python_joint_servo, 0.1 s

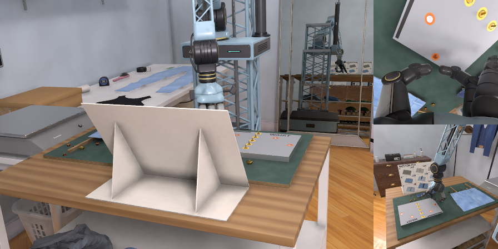R joints -17 46 4 110 -6 22 -8, 652 219 62, 4 3 -100, 84 54 5, 13, tips 0 -20 158, 30 121 160, 0 17 160, -30 124 157. Torso joints 580. Base. Camera 1952 777 520, -86 -43 -29, -43 90 -7
arm.servo_j([-0.292, 0.795, 0.070, 1.919, -0.100, 0.381, -0.144])
arm.gripper.move(0.013)
arm.move_thumb(0.000, -0.020, 0.158)
arm.move_index(0.030, 0.121, 0.160)
arm.move_middle(0.000, 0.017, 0.160)
arm.move_ring(-0.030, 0.124, 0.157)
torso.move(0.580)
base.move(0.000, 0.000, 0.000)

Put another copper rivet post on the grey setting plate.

arm.servo_j([-0.185, 0.787, 0.106, 1.891, -0.145, 0.436, -0.270])
arm.move_thumb(0.000, -0.019, 0.158)
arm.move_index(0.030, 0.124, 0.157)
arm.move_ring(-0.030, 0.124, 0.158)
